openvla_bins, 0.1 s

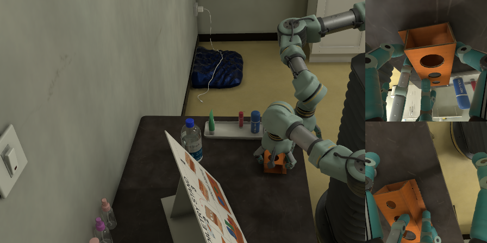R 384 65 1427, 1 64 76, 53 64 -55, 142, tips 0 -82 147, 71 41 147, -71 41 147. L 307 114 1365, 17 53 83, -97 26 3, 79, tips 0 51 146, 39 -22 146, -40 -24 145. Base. Camera 978, -8 -79 -60

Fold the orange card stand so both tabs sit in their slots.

128 128 128 128 128 128 255 128 128 128 128 128 128 128 128 128 128 128 128 128 128 128 141 128 128 128 128 128 128 128 128 128 128 128 128
